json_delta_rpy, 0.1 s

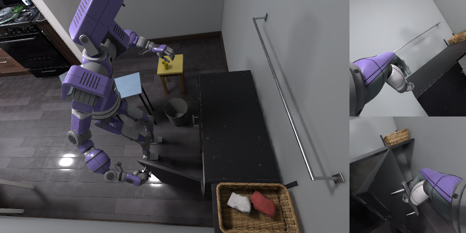R 201 -416 698, 52 55 -65, 73 -69 0, 0, tips 16 36 123, 21 44 124, 4 49 124, -12 48 121. L 357 282 989, 58 -22 -79, -74 26 -62, 28, tips 15 -25 124, 21 -68 125, 4 -68 125, -13 -69 122. Base. Camera 544 -645 1750, -15 52 -84, 99 4 -15

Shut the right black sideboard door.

{"right": {"position": {"x": 2.7, "y": 10.4, "z": 0.0}, "rotation": {"roll": 0.0, "pitch": 0.0, "yaw": -0.5}}}
